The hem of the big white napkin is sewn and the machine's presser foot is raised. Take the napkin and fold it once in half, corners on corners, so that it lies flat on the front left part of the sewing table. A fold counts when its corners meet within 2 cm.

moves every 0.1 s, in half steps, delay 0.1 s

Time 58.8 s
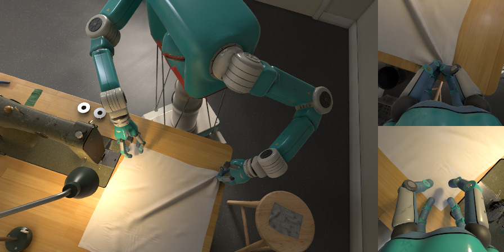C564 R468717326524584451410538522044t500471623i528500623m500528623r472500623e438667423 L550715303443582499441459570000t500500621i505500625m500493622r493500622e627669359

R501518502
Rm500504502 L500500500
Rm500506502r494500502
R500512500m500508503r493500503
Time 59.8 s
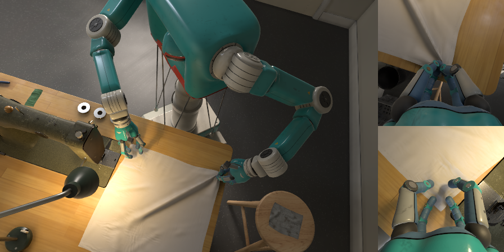C564 R468718326524584451410538522035t500474623i526500623m500522621r478500621e438668423 L550715304443582499441459570000t500500621i505500625m500493622r493500622e626670359

R498510505t500505500i495500500m500499502r501500502 L494498501e490520503
R498510505t500505500i495500500m500499502r501500502 L496498502e489522504
R497510504t500505500i495500500m500499502r501500502 L496498502e489522504
R496510505t500505500i495500500m500499502r501500502 L494498501e489522504
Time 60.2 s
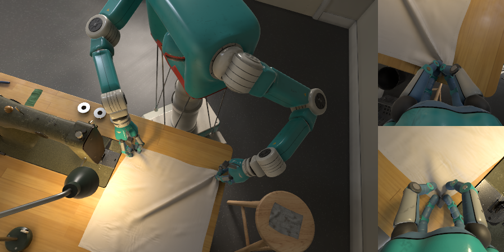C564 R468719327524584451410539522022t500480623i521500623m500515621r485500621e438668423 L549715304443582499441459570000t500500621i505500625m500493622r493500622e624675360

Rt500505500i495500500m500499502r501500502 L494498501e488520502
R498508505t500505500i495500500m500499502r501500502 L494498501e491514500
R498508505t500505500i494500500m500499502r501500502 L494498501
R496510505t500505500i494500500m500499502r501500502
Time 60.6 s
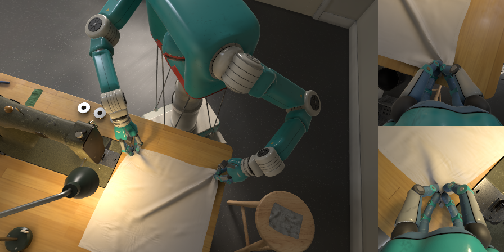C564 R468720328524584451410539522010t500486623i515500623m500510621r490500621e437668424 L548715304443582499441459570000t500500622i505500625m500493622r493500622e622679361

R496510505t500505500i494500500m500498502r502500502 L496498502
R497512506t500505500i494500499m500497501r503500501 L496500502
R497514506t500505500i494500500m500496501r500500501
Rt500506500i493500500m500501500r499500500 L499498498
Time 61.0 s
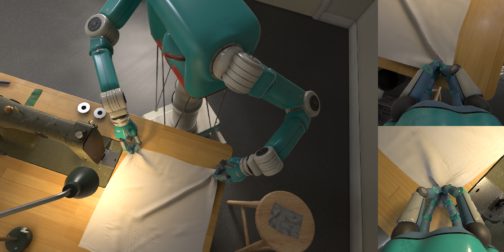C564 R468719328524583450410539521003t500492624i509500624m500508623r492500623e437669425 L547715305443582499441459570000t500500622i505500625m500493622r493500622e622679361

Rt500507499i492500501
Rt500508499i490500500
Rt500514491i478500486m500483490r516500491
Rt500527479i460500466m500467474r532500475
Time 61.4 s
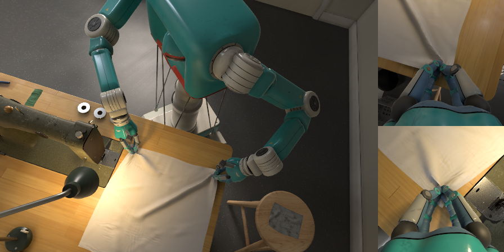C564 R468719328524583450410539521001t500494626i507500628m500508623r491500622e436669425 L547715304443582499441459570000t500500622i505500625m500493622r493500622e622679361

Rt500534466i451500444m500458455r541500457
Rt500534468i452500446
Rm500459456
R497510504t500533469
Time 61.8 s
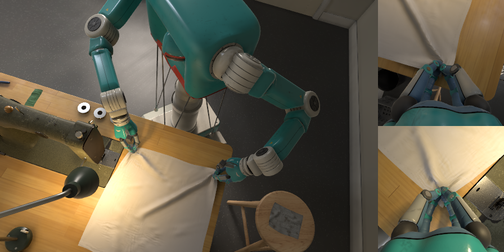C564 R467720329524583450410539521000t500497624i504500626m500506622r493500622e436669425 L547715304443582499441459570000t500500622i505500625m500493622r493500622e622679361

R498496505500502500500 L501490502500504500500
R500478509497504499500 L503478505500508500500
R503454510494504497500 L505466509500512500500
R507436508491504496500 L508460510500514500500e505490488
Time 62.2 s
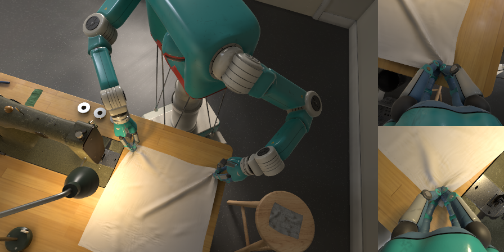C564 R467718329524583449411539522000t500497624i504500626m500506623r493500622e435669426 L547713305443582500443459571000t500500622i505500625m500493622r493500622e623678360

R507432508491504496500 L508456510500514500500e497504490
R508436510491502496500 L508458510500514500500e499502489
R504454507494502497500 L506470506500512500500e501498490
L502486504r539500458e502498495
